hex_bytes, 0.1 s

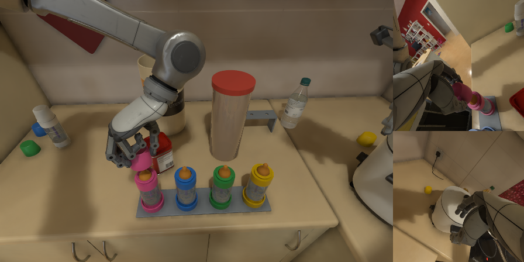R 431 263 301, 0 100 0, 100 0 10, 49, tips 13 18 134, 26 84 135, 7 84 135, -11 44 71. L -131 326 281, 0 100 -9, 87 4 50, 41, tips 14 -20 134, 26 -78 135, 7 -78 135, -11 -47 60. Base. Head 10 42. Camera 546, 0 67 74, 100 0 0

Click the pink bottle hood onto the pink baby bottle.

80980080380080080086980080080080080080080080080080080080082881886D8457667E6BF8800800800800800800800800800800800800800800800800800
